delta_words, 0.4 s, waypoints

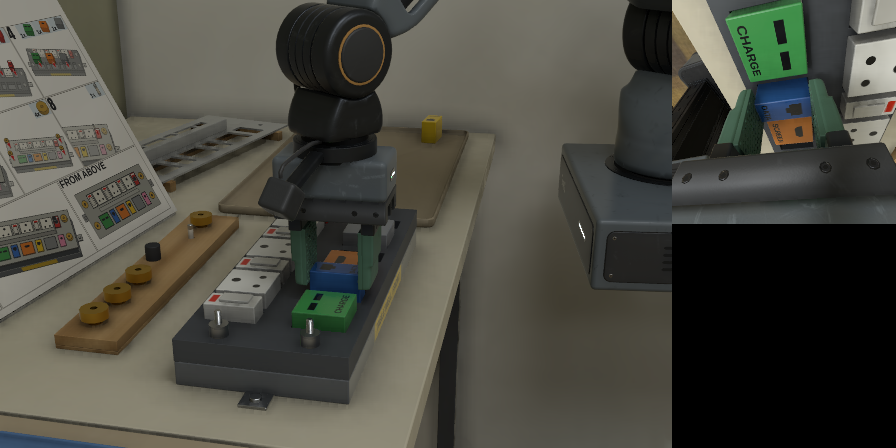R -3 312 729, 0 100 0, -97 0 23, 44. Base. Camera 381, 0 35 94, 100 1 0

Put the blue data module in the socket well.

R down 12 away 1 tipaway 0 close 10
